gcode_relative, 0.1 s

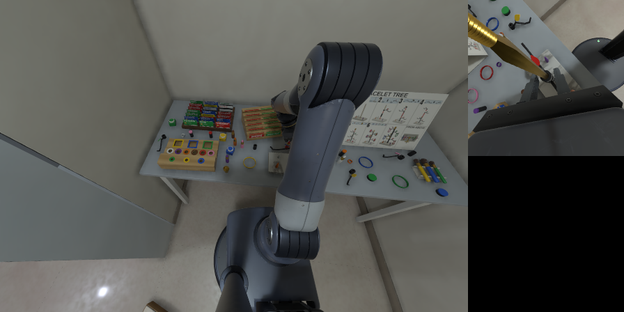R 425 -150 176, -31 -51 -80, -86 52 0, 33. Base. Camera 11 152 742, 54 -1 -84, -1 -100 0

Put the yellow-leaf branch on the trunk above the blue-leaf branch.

G91 G1 X3.0 Y5.0 Z7.2
